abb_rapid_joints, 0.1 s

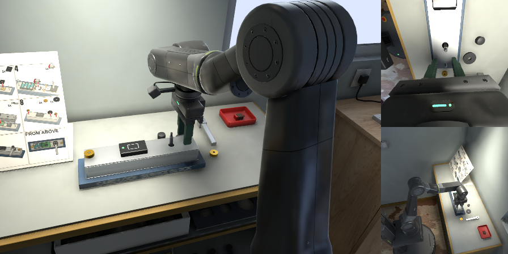R joints -11 29 77 1 74 -82, 559 36 100, 0 1 -100, 100 7 0, 36. Torso joints 333. Base. Camera -51 255 587, 76 -29 -58, -31 -95 7
MoveAbsJ [-11.4,28.9,77.5,0.5,73.5,-82.5], vmax, fine, tool0;
g_MoveTo 36.1;
Set_torso [333.3];
Set_base [0.0,0.0,0.0];

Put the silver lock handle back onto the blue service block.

MoveAbsJ [-5.3,29.2,78.8,0.2,71.9,-100.8], vmax, fine, tool0;
Set_base [0.0,0.2,0.0];
